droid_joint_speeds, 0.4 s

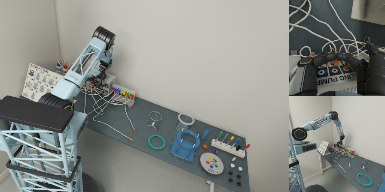R joints 15 57 18 88 1 44 -85, 771 45 925, -12 29 -95, 18 95 27, 0, tips 0 -14 159, 30 95 176, 0 7 161, -30 95 176. Torso joints 648. Base. Camera -588 -432 2015, 78 1 -62, 15 -97 17

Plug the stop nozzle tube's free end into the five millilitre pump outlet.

[0.00, -0.06, -0.02, 0.14, 0.03, -0.31, 0.09, 1.00, 0.000, 0.000, 0.000, 0.000, 0.000, 0.000, 0.000, 0.000, 0.000, 0.000, 0.000, 0.000, 0.000, 0.000, 0.000, 0.000]
